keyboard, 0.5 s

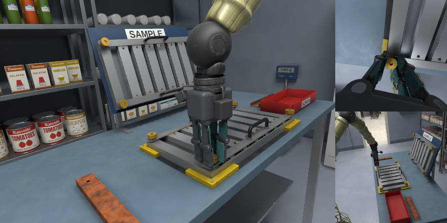R 76 231 420, -1 100 -1, 85 1 53, 25. Base. Camera 295, -2 29 96, 100 8 0

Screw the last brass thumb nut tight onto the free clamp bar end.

> a1 w1 e55 x6
